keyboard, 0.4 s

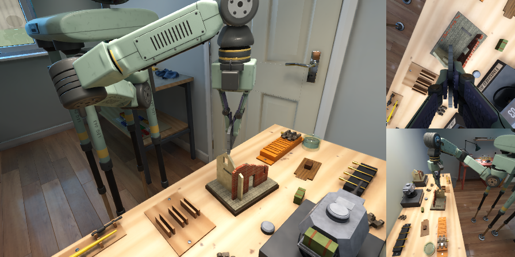R 78 233 448, 0 100 0, 94 0 -35, 6. Camera 444, -3 46 89, 100 7 0

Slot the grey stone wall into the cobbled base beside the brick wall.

> d44 f36 w28 q34
